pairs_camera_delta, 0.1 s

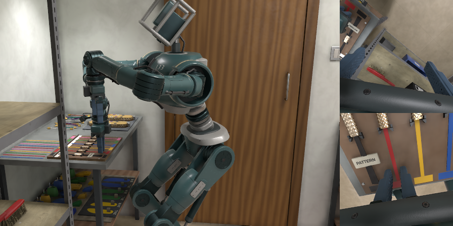R -300 159 1572, 0 97 26, 13 -25 96, 15. L -269 10 1335, 0 97 26, 34 24 -91, 110. Base. Camera 582, 0 -97 -26

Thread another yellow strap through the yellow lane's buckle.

R: position x=-9 y=-8 z=+0 | base forward=+0 left=+0 turn_left=+0.0
